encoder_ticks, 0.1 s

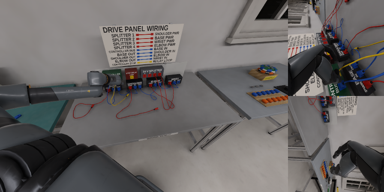R joints -31 74 28 137 45 -37 -16, 524 -391 283, 66 -41 -63, 64 75 19, 17, tips 16 23 123, 26 69 125, 6 44 75, -13 40 67. L joints -51 94 24 117 23 -21 6, 519 518 167, 46 62 -64, -75 65 10, 14, tips 16 -25 108, 26 -68 109, 6 -43 72, -13 -40 63. Torso joints 688. Base. Head 30 44. Camera 121 41 597, 62 36 -70, 50 -86 0
1697,2894,2365,3612,2558,1623,1871,17,16,23,123,26,69,125,6,44,75,-13,40,67,1462,3118,2316,3383,2315,1808,2121,14,16,-25,108,26,-68,109,6,-43,72,-13,-40,63,688,0,0,2048,2391,2549

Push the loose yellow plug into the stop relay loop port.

1696,2896,2369,3610,2563,1624,1868,17,16,24,123,26,69,125,6,44,75,-13,40,67,1490,3049,2313,3484,2313,1711,2075,16,17,-24,108,26,-69,109,6,-44,74,-13,-40,66,687,0,0,2048,2390,2549
